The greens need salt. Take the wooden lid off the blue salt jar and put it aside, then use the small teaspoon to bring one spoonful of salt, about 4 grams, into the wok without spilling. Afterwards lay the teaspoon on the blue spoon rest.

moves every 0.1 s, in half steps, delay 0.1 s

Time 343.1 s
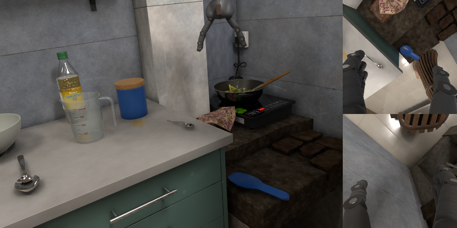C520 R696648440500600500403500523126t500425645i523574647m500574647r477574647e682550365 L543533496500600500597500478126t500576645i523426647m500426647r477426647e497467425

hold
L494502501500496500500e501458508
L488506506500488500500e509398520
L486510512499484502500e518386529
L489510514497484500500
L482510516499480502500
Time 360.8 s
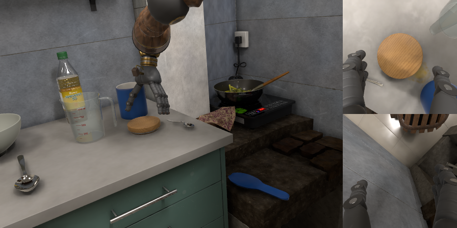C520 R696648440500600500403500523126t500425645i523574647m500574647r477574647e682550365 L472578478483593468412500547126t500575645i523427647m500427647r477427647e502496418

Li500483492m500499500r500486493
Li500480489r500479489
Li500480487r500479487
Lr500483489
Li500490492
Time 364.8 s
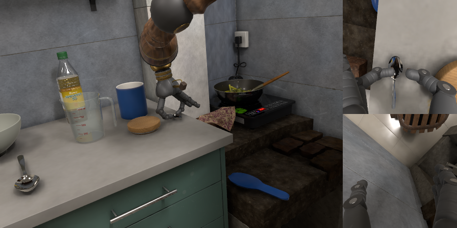C520 R696648440500600500403500523126t500425645i523574647m500574647r477574647e682550365 L496593488514599494423507437018t500519629i523400631m500483630r477399631e503501414

hold
hold
hold
hold
L498502499
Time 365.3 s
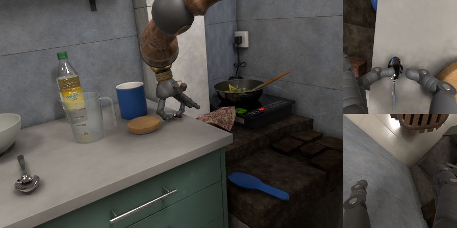C520 R696648440500600500403500523126t500425645i523574647m500574647r477574647e682550365 L497593488514599494423507437018t500519629i523401632m500483630r477399631e503502414

L498506499
L500508500
L500508500
L500510500
L500500500
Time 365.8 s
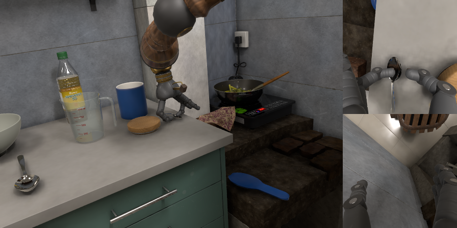C520 R696648440500600500403500523126t500425645i523574647m500574647r477574647e682550365 L497594488514599494423507437017t500519629i523401632m500484629r477399631e504503414

L498498499m500498503
hold
hold
hold
hold
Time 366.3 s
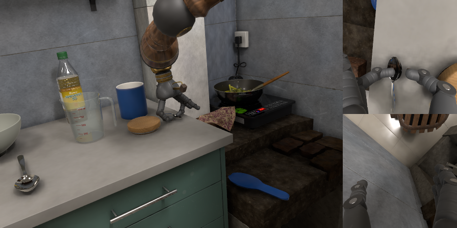C520 R696648440500600500403500523126t500425645i523574647m500574647r477574647e682550365 L496594488514599494423507437018t500519629i523401632m500484630r477399631e504503414

L498498499
L498496499
Lm500499501
hold
hold
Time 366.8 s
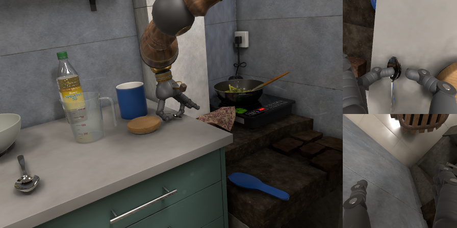C520 R696648440500600500403500523126t500425645i523574647m500574647r477574647e682550365 L496594488514599494423507437019t500519629i523401632m500483631r477399631e504502414

L500486500502500501500m500500499
L500478500
L497478508503500502500
L495482516506498505500
L489490530509498507500
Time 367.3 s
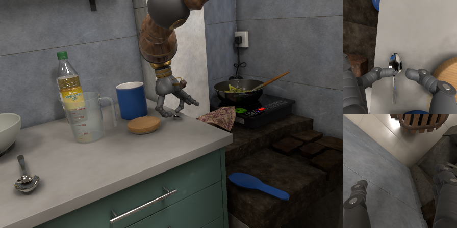C520 R696648440500600500403500523126t500425645i523574647m500574647r477574647e682550365 L496590489513599496423507437018t500519629i523401632m500483630r477399631e502498414

L485498539511498509500
L486506537511496509500
L488510528508498509500
L493516515
L499516504
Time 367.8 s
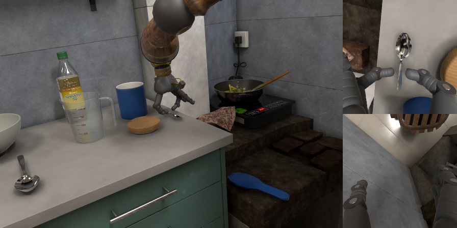C520 R696648440500600500403500523126t500425645i523574647m500574647r477574647e682550365 L492591498505600504424507436018t500519629i523401632m500483630r477399631e504502416

L501514498
L500508500502498501500
L500504500
L501502498500500500500
hold
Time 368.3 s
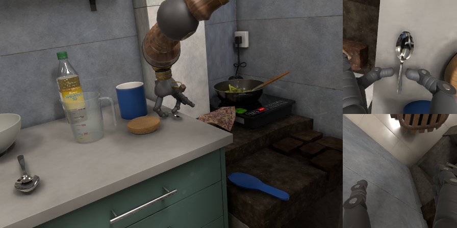C520 R696648440500600500403500523126t500425645i523574647m500574647r477574647e682550365 L492593498505600505424507435018t500519629i523401632m500483630r477399631e506506416

hold
L498500499t500496500i500496497m500504500r500498498
L498502499t500495500m500505500
hold
Lt500496500m500505500
Lt500497500m500505500
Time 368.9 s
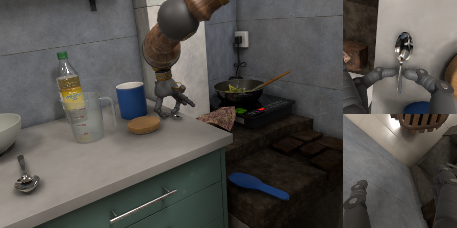C520 R696648440500600500403500523126t500425645i523574647m500574647r477574647e682550365 L492594498505600505424507436011t500515629i523398630m500487630r477400631e506506417

Lt500497500m500505500
Lt500496500m500505500
Lt500496500m500505500
Lt500500499m500502499r500498498
Lt500498498i500503503m500506496r500500499
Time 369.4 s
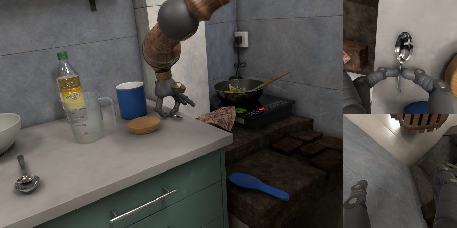C520 R696648440500600500403500523126t500425645i523574647m500574647r477574647e682550365 L492594498505600505424507436002t500511629i523397629m500492631r477400631e506506417

L500500500t500495496i500506505m500509493r500503503
Lt500494496i500506505m500510494r500506504
Lt500493496i500506505r500506505
Lt500495497i500506505m500506497r500506504
Lt500497499i500506505m500503500r500506504
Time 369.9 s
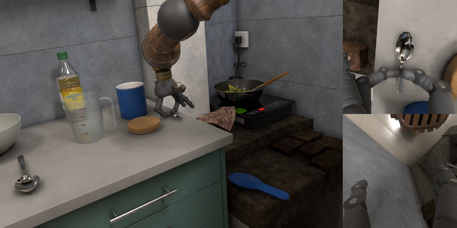C520 R696648440500600500403500523126t500425645i523574647m500574647r477574647e682550365 L492594498505600505424507436000t500511628i523404635m500494629r477407637e506506417

L500502500t500498499i500502501m500503499r500502501
Li500498499r500501500
hold
Li500501500r500499499
Li500501500
hold
L500498500i500501501r500499499
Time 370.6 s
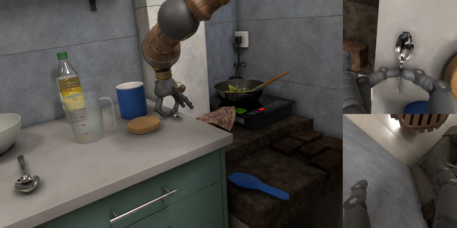C520 R696648440500600500403500523126t500425645i523574647m500574647r477574647e682550365 L492594498505600505424507436000t500511628i523408637m500494629r477410638e506506417

L501494498500502500500
L504492498500508500500
L507492495500516500500t500497499m500504498r500499500
L509494489500524500500
L510496487500530500500
